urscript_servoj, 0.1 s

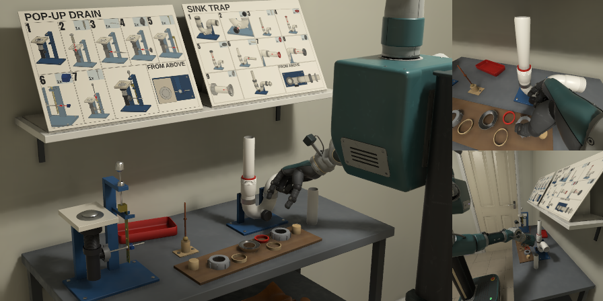R joints 26 60 -51 103 49 -28 61, 529 -171 116, 6 58 -81, 99 -11 -1, 45, tips 15 6 125, 15 88 126, 6 44 74, -10 41 66, -21 39 59. Torso joints 771. Base. Camera -657 998 757, 74 -61 -29, -64 -77 0
servoj([0.4455, 1.0434, -0.8914, 1.8037, 0.8596, -0.4950, 1.0628])
rq_move(134)
set_thumb([0.015, 0.006, 0.125])
set_index([0.015, 0.088, 0.126])
set_middle([0.006, 0.044, 0.074])
set_ring([-0.010, 0.041, 0.066])
set_little([-0.021, 0.039, 0.059])
set_torso([0.771])
set_base([0.000, 0.000, 0.0000])

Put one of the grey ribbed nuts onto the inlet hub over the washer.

servoj([0.6006, 1.0797, -1.0793, 1.7011, 1.3641, -0.4038, 0.5319])
rq_move(135)
set_little([-0.021, 0.039, 0.058])
set_base([0.000, 0.000, -0.0004])
